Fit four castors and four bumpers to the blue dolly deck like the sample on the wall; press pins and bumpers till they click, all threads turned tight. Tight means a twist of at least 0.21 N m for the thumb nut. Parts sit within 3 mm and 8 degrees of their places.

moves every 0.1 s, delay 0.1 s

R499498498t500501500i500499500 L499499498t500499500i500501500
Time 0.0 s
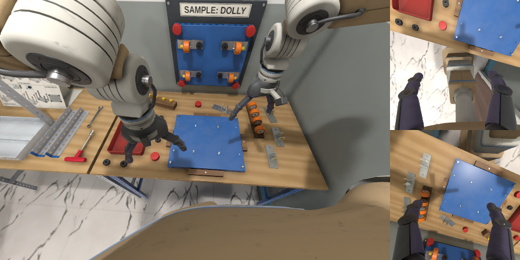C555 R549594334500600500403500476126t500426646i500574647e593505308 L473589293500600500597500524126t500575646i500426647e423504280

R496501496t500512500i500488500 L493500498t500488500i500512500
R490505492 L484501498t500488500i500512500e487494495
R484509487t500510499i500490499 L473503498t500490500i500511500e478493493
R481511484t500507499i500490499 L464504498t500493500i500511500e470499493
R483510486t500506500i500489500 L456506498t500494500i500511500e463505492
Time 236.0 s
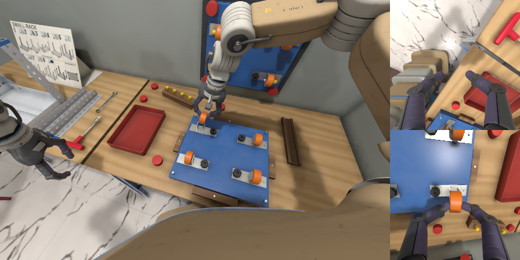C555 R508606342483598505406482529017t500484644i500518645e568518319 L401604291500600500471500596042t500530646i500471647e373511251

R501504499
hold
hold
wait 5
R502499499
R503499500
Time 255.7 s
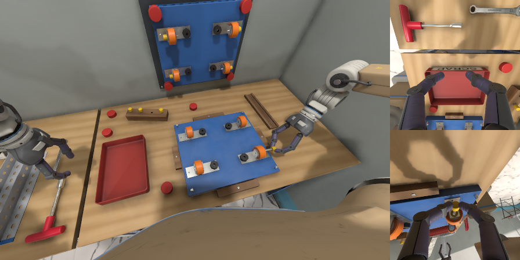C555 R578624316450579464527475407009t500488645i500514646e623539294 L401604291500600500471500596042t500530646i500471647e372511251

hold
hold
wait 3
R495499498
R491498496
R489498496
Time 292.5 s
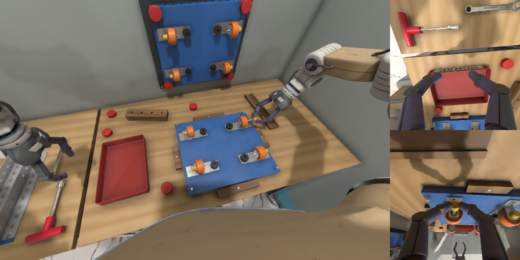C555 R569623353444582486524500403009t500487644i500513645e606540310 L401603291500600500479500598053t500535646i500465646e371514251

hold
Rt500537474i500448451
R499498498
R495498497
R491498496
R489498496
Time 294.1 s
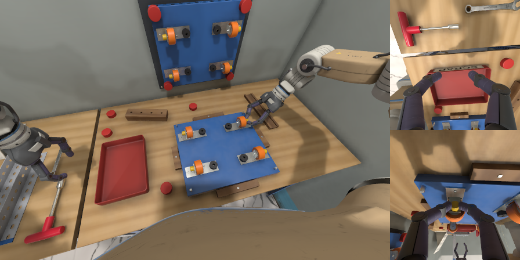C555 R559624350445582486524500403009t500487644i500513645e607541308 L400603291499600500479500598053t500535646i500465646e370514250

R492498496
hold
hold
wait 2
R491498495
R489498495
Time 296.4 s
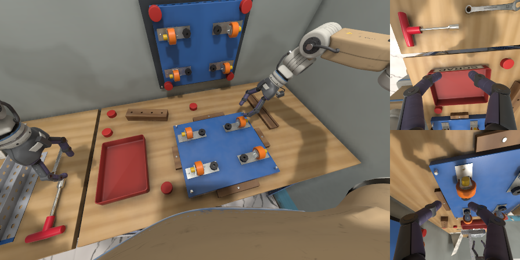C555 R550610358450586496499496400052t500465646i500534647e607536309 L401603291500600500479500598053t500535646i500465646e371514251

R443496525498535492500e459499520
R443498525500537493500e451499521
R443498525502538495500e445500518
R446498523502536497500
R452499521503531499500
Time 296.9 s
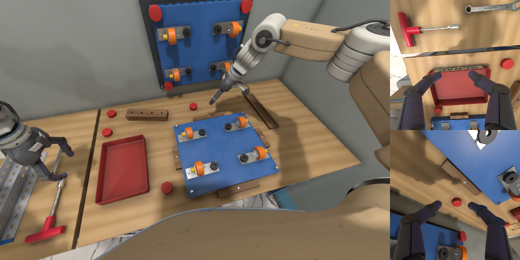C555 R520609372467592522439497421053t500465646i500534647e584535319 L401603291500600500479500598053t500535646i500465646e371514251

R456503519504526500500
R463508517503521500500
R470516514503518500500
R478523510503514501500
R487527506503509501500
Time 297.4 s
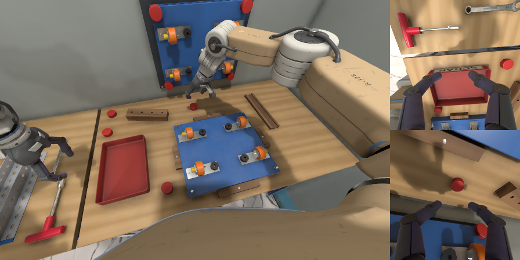C555 R501613382479591536413500451053t500465646i500534647e554538320 L401603291500600500479500598053t500535646i500465646e371514251

R494527503502505500500
R499523501501503500500
R501516499
R502507498
R502501498
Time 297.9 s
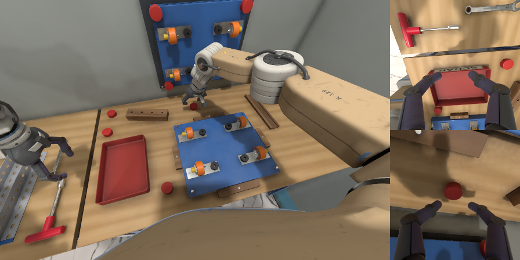C555 R497626384483590539409500460053t500465646i500534647e543547317 L401603291500600500479500598053t500535646i500465646e371514251

R502499498
hold
hold
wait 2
R503498497
R504498497
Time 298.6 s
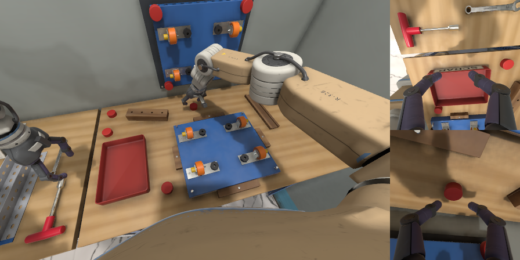C555 R496627384483590540409500459053t500465646i500534647e543547317 L401603291500600500479500598053t500535646i500465646e371514251

hold
R503499498
R503499498
hold
R503500497
R505507495
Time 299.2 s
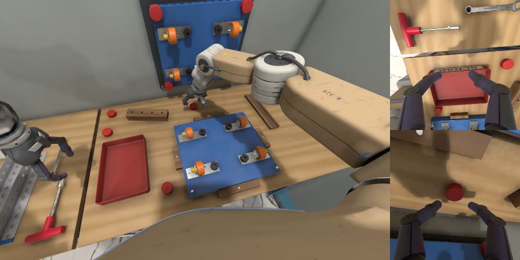C555 R497627384483590540409500459053t500465646i500534647e544547317 L401603291500600500479500598053t500535646i500465646e371514251

R507513494
R505514495
R503511498501500501500
R502506498
hold
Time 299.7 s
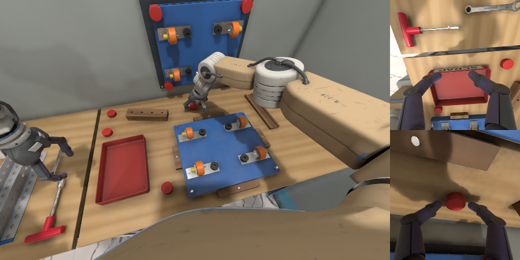C555 R498633383482590540409500459053t500465646i500534647e546551317 L401603291500600500479500598053t500535646i500465646e371514251

hold
Rt500501500i500499500
Rt500505500i500495500
hold
Rt500505500i500495500
Rt500505500i500495500
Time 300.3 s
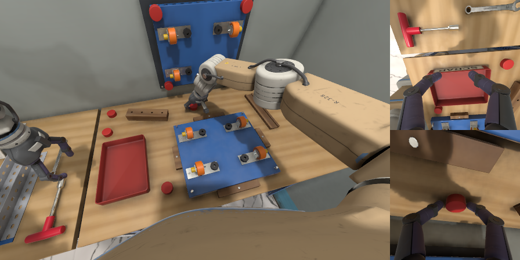C555 R499634383482590540409500459044t500469646i500530647e547552317 L401603291500600500479500598053t500535646i500465646e371514251

Rt500505500i500495500
Rt500505500i500495500
Rt500510497i500484495
Rt500527488i500459480
Rt500541476i500444460
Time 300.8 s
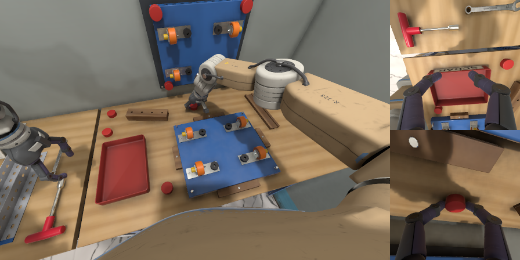C555 R499633383482590540409500459036t500474646i500527647e547552317 L401603291500600500479500598053t500535646i500465646e371514251

Rt500542474i500442457
R504494497t500542474i500442456
R507488496t500541475
R513485495t500541476
R520487493i500441457
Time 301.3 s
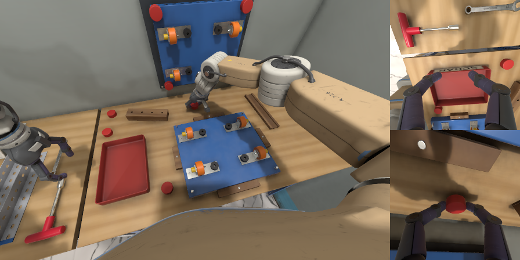C555 R500631383482590541409500459033t500477644i500526646e550550318 L401603291500600500479500598053t500535646i500465646e371514251

R527489492
R532491491
R537491489
R540491488
R545491487e544492496
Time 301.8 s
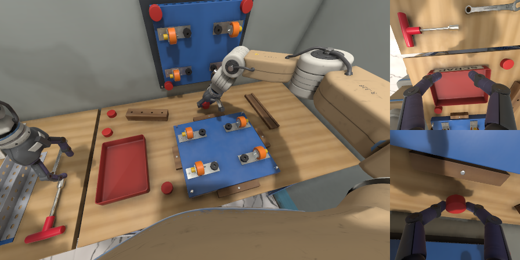C555 R514626379482590541409500460033t500477644i500526646e570547320 L401603291500600500479500598053t500535646i500465646e371514251

R551490486
R554489485
R555489484
R550491485
R546492487
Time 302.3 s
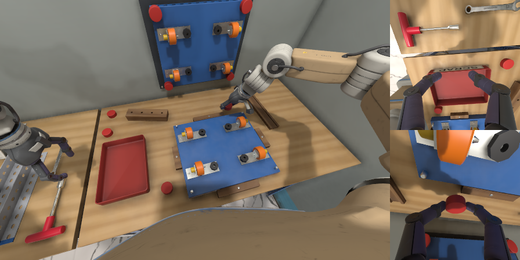C555 R543621371482589541409500460033t500477644i500526646e597544314 L401603291500600500479500598053t500535646i500465646e371514251

R538496489
R532499491
R520504494
R510508497
R503507498
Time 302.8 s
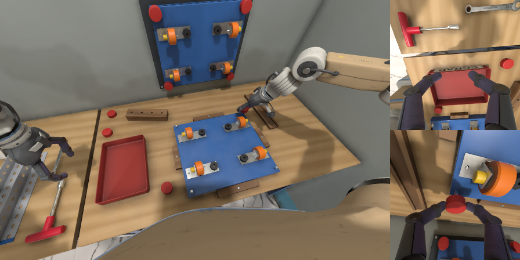C555 R559621366482590540409500459033t500477644i500526646e612543305 L401603291500600500479500598053t500535646i500465646e371514251

hold
R500499499
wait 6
R498499499
R497499500
hold
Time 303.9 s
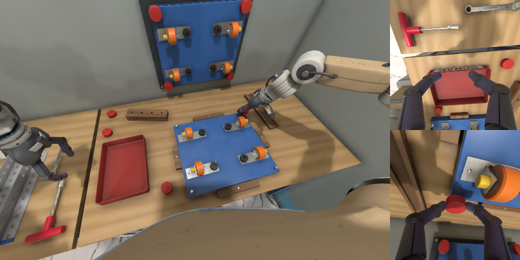C555 R559623366482590540409500459033t500477644i500526646e612544305 L401603291500600500479500598053t500535646i500465646e371514251

R499498499
hold
hold
R499499499498500501500
R498501499496500502500i500441456
R499502499497500502500
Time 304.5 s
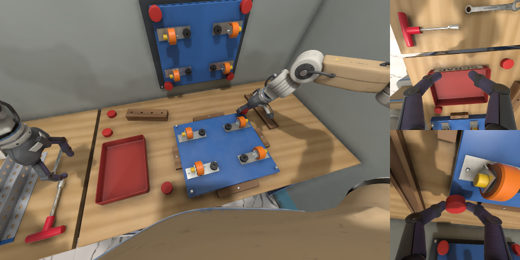C555 R559624367481590538409498459033t500477644i500526646e611544305 L401603291500600500479500598053t500535646i500465646e371514251

R500502498
R500502499
R500503499
R500503499
R500503498
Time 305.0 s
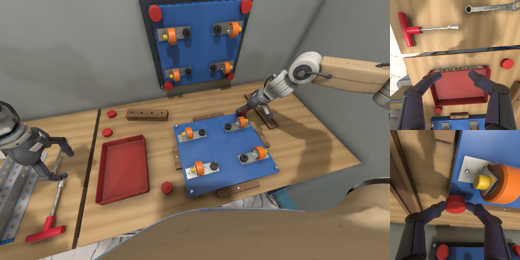C555 R558626367480591537409496460033t500477644i500526646e611545306 L401603291500600500479500598053t500535646i500465646e371514251

hold
hold
hold
R500502499
R500505499
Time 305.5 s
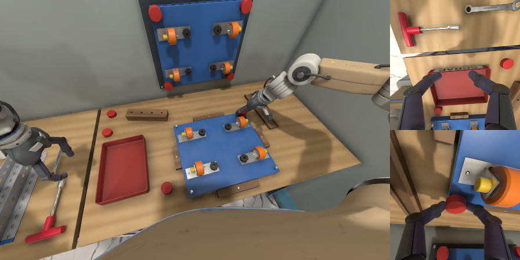C555 R558627366480591537409496460033t500477644i500526646e611545306 L401603291500600500479500598053t500535646i500465646e371514251

R500507499
R500508498
R500510498
R500513498e495504503
Rt500541475i500442457e496501503
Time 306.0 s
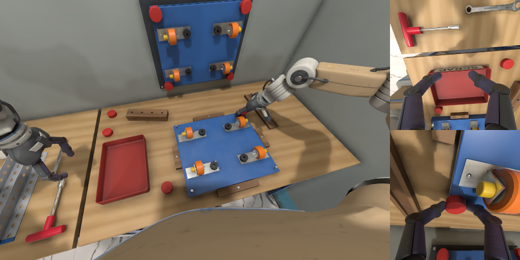C555 R559629368480590538409496460033t500477644i500526645e611547306 L401603291500600500479500598053t500535646i500465646e371514252

hold
hold
hold
R500507498
R500503498
R500498498
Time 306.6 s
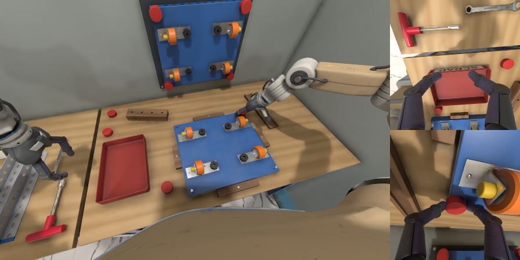C555 R559629368480590538409496460033t500477644i500526645e610546307 L401603292500600500479500598053t500535646i500465646e371514252

R500493498
R500493498
hold
hold
hold
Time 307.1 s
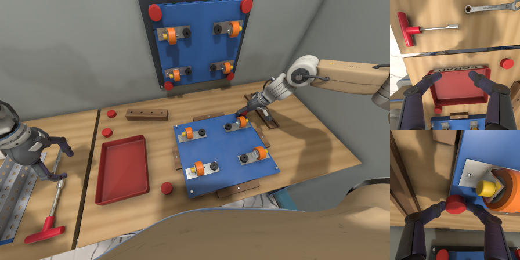C555 R559628366480591536409496460033t500476644i500526646e610545305 L401603291500600500479500598053t500535646i500465646e371514250

R499496498t500533484i500451472 L498502509502497500500
R499498498t500512496i500481494 L497505520504492500500
Rt500499500i500501500 L496508531506486500500
R500495498t500497500i500503500 L495510540509481499500
R500486498t500496500i500504500 L494512549513473498500
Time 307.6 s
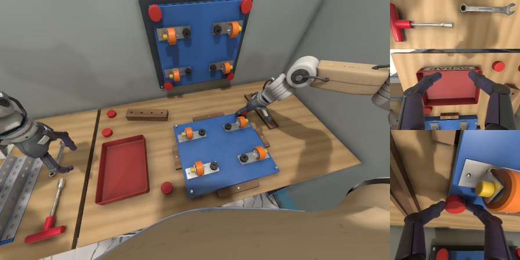C555 R558628366480591537409496460036t500474645i500527646e610545306 L400605299499600505468495595053t500535646i500465646e372516254

R498476496498500499500t500493500i500506500 L493514554516467496500e507516516
R494469486495500497500t500493501 L493514556518464494500
R488467475491499495500 L493513554519464492500
R481470461486499492500t500498501 L493514553519464490500
R476474451483500490500e467469520 L493514553519466488500
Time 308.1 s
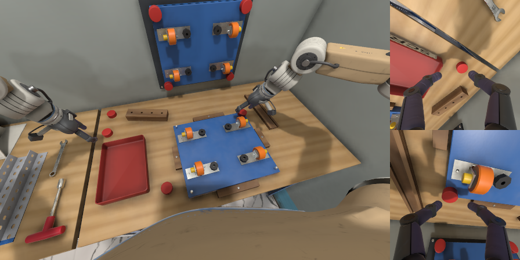C555 R556616361483594531409497459051t500466645i500534646e609539307 L397613329498595530421480557053t500535646i500465646e375525262

R475478448483500490500e462460518 L492514554519468486500
R477480449484500490500e462461514 L493513554518471485500
R481484454487500492500e466470509 L494513547514477488500
R484486460490500495500e473472504 L495511542511483491500
R488491469e482477500 L497510533508490494500
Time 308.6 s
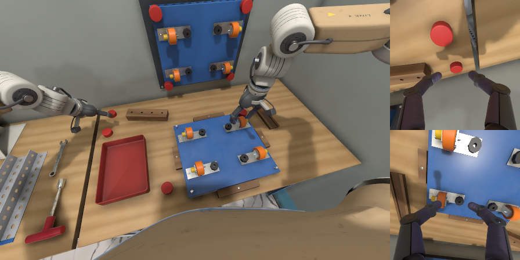C555 R544605335498600505409500459052t500465646i500534646e594521314 L394620358496584555400494503053t500535646i500465646e383540270

R491492475497500499500e488483499 L498510526505495497500
R495495485e493493500 L499510515
Re496499501 L500510507
L500506502501500500500
L500501499
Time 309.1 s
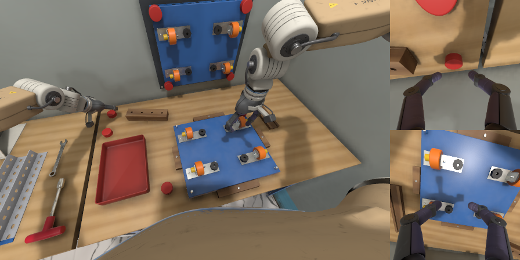C555 R540602325500600500409500460052t500465646i500534646e589514314 L392627370495580560400499493053t500535646i500465646e393548276

hold
hold
hold
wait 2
L500498497
hold
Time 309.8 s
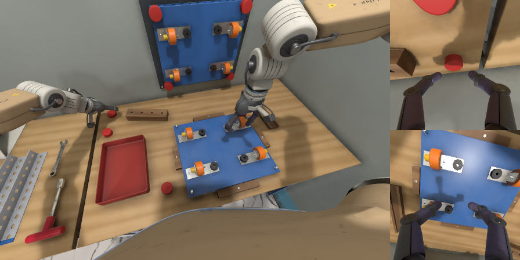C555 R540603325500600500409500460052t500465646i500534646e589514314 L392627370495580560400500493053t500535646i500465646e393549276

hold
hold
L501504499
L501509500
L502511499
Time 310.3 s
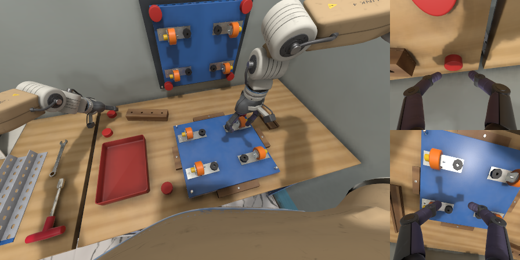C555 R540602325500600500409500460052t500465646i500534646e589514314 L392628370495580560400500493053t500535646i500465646e393549276

L501509498
L500507498
L500505498
L501503498
hold
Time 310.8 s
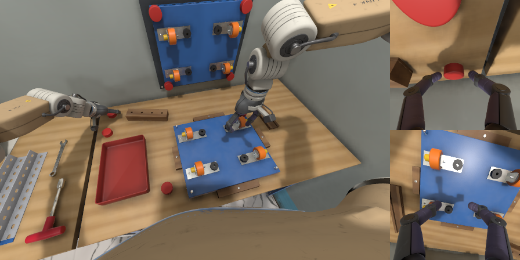C555 R540602325500600500409500460052t500465646i500534646e589514314 L392634370495580560400500493053t500535646i500465646e396553277

hold
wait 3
L500497497
hold
hold
L501498498
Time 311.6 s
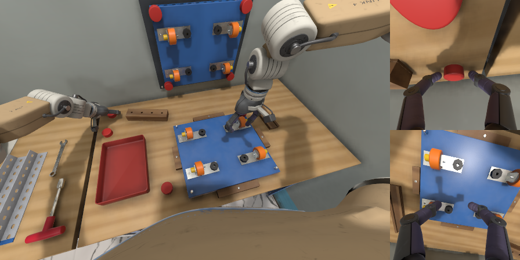C555 R540603325500600500409500460052t500465646i500534646e589514314 L392634370495580560400500493053t500535646i500465646e396554277

hold
Lt500496500i500504500
hold
Lt500496500i500505500
Lt500496500i500504500
Lt500496500i500504500
Lt500496500i500504500
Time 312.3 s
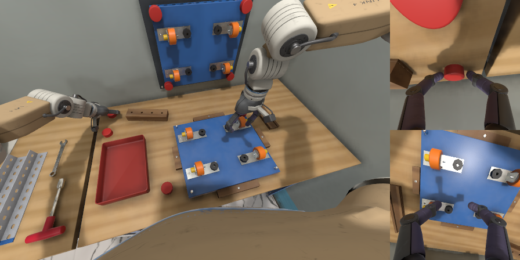C555 R540603325500600500409500460052t500465646i500534646e589514314 L392634370495580560400500493043t500530646i500470646e396554277

Lt500496500i500504500
Lt500492498i500512497
Lt500475490i500537484
Lt500461479i500554465
L501497498t500458475i500556458
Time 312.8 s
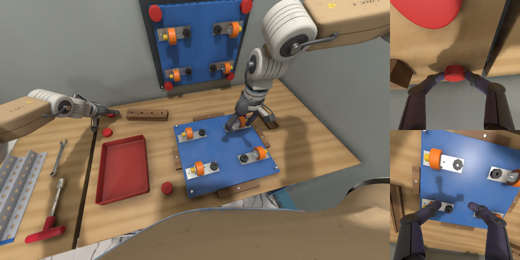C555 R540603325500600500409500460052t500465646i500534646e589514314 L392634370495580560400500493034t500526645i500475646e396554277

L501489497500501500500t500457475i500557458
L503480497499503500500
L510472495498507501500t500459476
L520469493497511501500
L535473489495518501500
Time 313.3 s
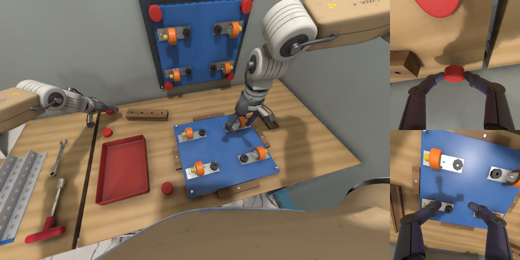C555 R540602325500600500409500460052t500465646i500534646e589514314 L395625370499581559400499500033t500524644i500474645e393548276

L548482485494524501500
L555490483494528501500e510484507
L559495483495532501500
L560497483496534500500
L560497483498535498500
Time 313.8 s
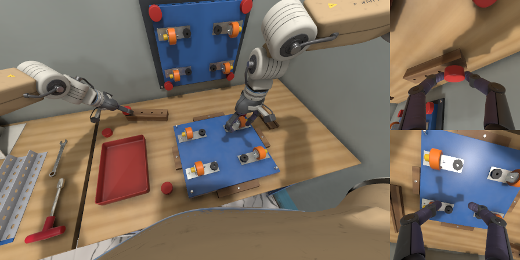C555 R540602325500600500409500460052t500465646i500534646e589514314 L423619362523586546412498548033t500524644i500474645e394538278

L559498483500535497500
L558498483501533496500
L559498483502531495500
L557498483503527494500
L552498484503522495500
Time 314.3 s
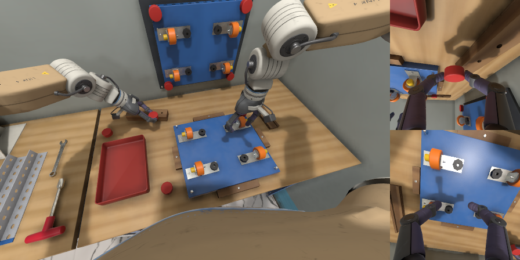C555 R540602325500600500409500460052t500465646i500534646e588514314 L455619353550583524455501589033t500524644i500474645e405538283

L546499486503516496500
L538502488502510497500
L529505490501505498500
L516508494
L507510496
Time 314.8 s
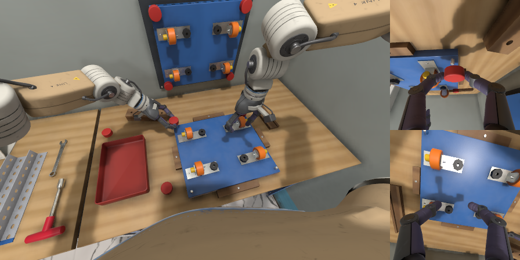C555 R540602325500600500409500460052t500465646i500534646e588514314 L476621347558580515476500597033t500524644i500474645e414541286

L500506498
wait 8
L499499498
hold
hold
hold
L499501498499500500500
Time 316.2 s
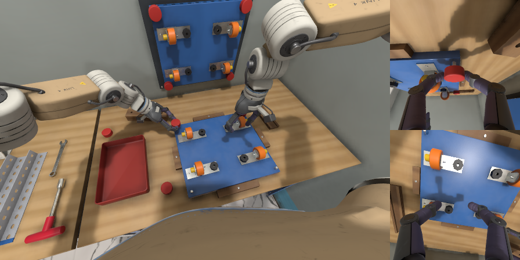C555 R540602325500600500409500460052t500465646i500534646e588514314 L477623347558580515475500597033t500524644i500474645e416544286

L498502498i500557457
L499503498499500501500
L499503498
L499503498
L499502498
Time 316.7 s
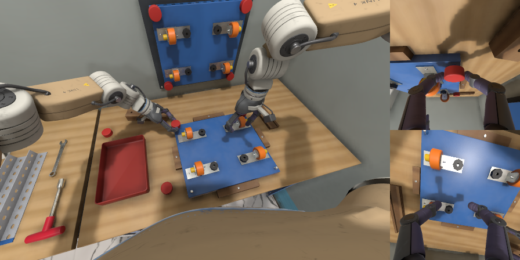C555 R540602325500600500409500460052t500465646i500534646e588514314 L476625347558580514475501597033t500524644i500474645e417545286

L499503498
L499504498
hold
hold
hold
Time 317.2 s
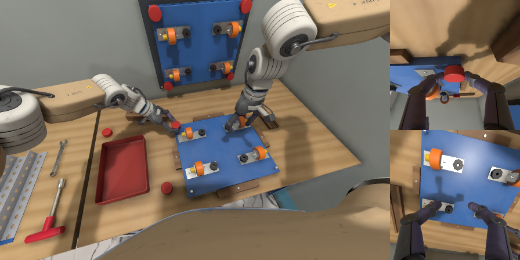C555 R540602325500600500409500460052t500465646i500534646e588514314 L477627347558580514475501597033t500524644i500474645e418546286

L498501498
L498505498
L499508498
L498509498
L498511498
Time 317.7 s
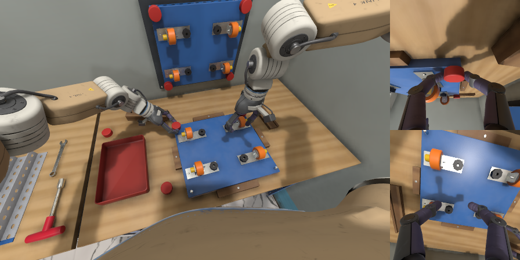C555 R540602326500600500409500460052t500465646i500534646e588514314 L477629347558580514476501597033t500523644i500474645e419547286

L498514498
L498514497
hold
hold
L497508497
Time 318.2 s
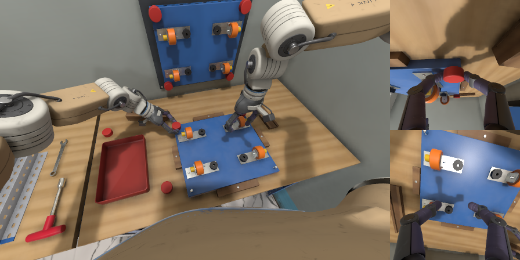C555 R540603326500600500409500460052t500465646i500534646e588514315 L477629348559580514476501597033t500523643i500473645e420549287

L497504497i500558459
L498499497
L498494497
L498493497
hold
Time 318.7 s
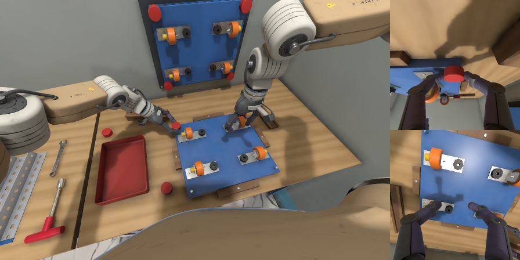C555 R540602325500600500409500460052t500465646i500534646e588514314 L477629346558581513475502597033t500523644i500474645e419547286

hold
hold
R490501492500496501500e491495501 L498496498t500467484i500548472
R481504486499490501500e482494503 L498498498t500488496i500519494
R471506479499484502500e475499506 Lt500501500i500499500
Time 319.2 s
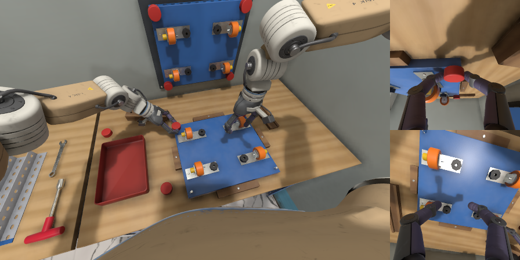C555 R537603323499600500410499456052t500465646i500534646e587513313 L476629346558581514475501597033t500524644i500474646e418547286

R464508476499478503500e472504508 L497496498t500503500i500497500
R458510472498469505500e468507508 L497488497t500504500i500496500
R454512468498461506500e464509507 L495480495500500501500t500507501i500494500
R454512467499458507500e463510505 L486479488499500502500t500507501
R454511467500457508500e463510503 L477483480499500504500t500505501
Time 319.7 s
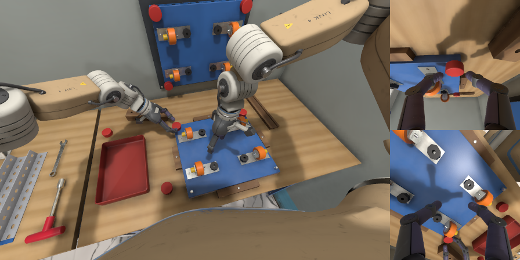C555 R516609310493600495447492415052t500465646i500534646e571514317 L475623345557581514475501597047t500531645i500468646e416544286

R454510468501456509500e464511501 L469485475498500506500e471476492
R454511468502457510500e463513499 L464487472498500508500
R454512468503458510500e461513496 L460487468497501510500i500500501
R453512468503460510500e460513493 L456487465496501512500
R457512470503468509500e463513491 L454487463495500514500
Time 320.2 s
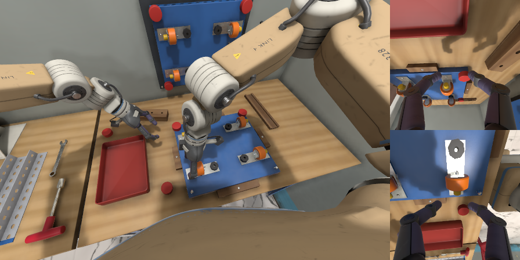C555 R491616293484598489525493403052t500465646i500534646e549520317 L456617332545589512475500597052t500534646i500465646e399531280

R462513473503475508500e469518492 L453486463495500515500
R471514479502485505500 L454486463496501515500
R479515485501493503500 L454486464496501516500
R488515491 L453486463495500516500
R497512497500499501500 L455487464495500514500
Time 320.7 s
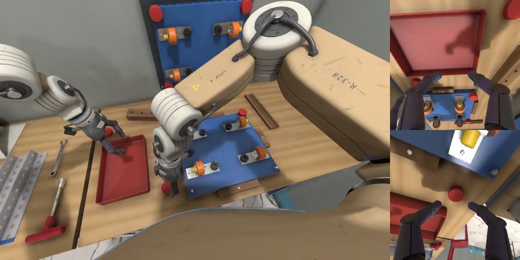C555 R474624282479597486556500417052t500465646i500534646e532528312 L430610313519598506475499597052t500534646i500466647e388516270

R500507499 L456487465496501512500e483490479
L460488468497501510500
L465489472497500508500
L471491477497500506500
L477493482
